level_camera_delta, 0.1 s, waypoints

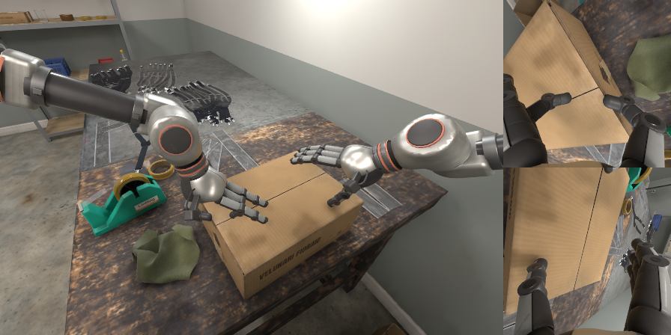R 160 364 392, -59 71 39, -60 -70 38, 126, tips 0 -74 146, 23 74 147, 0 74 147, -23 74 147. L -69 415 314, 27 96 -3, -96 27 10, 44, tips 0 32 129, 23 -103 129, 0 -29 130, -23 -101 131. Head 7 40. Camera 562, 0 64 77, 100 0 0

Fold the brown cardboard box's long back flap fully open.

R499505500500499500500t500497499i500500500m500500500r500500500 L500509501500500499499t500500500i500500500m500500500r500498498 E499500
